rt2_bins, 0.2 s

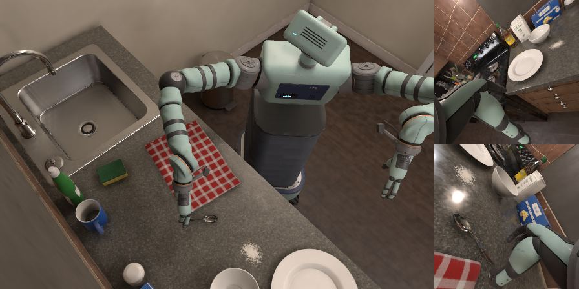R 641 -414 56, 3 -14 -99, 99 12 2, 40, tips 13 2 100, 13 73 100, 5 37 62. L 560 191 224, 0 0 -100, -98 17 0, 81, tips 13 10 103, 18 -89 104, 3 -89 105. Camera 1025 -306 1159, -51 -1 -86, -5 100 2

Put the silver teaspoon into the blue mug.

0 128 129 125 144 128 130 165 128 134 124 128 122 125 128 128 128 128 128 128 128 128 128 0 128 128 128 128 128 128 128 128 128
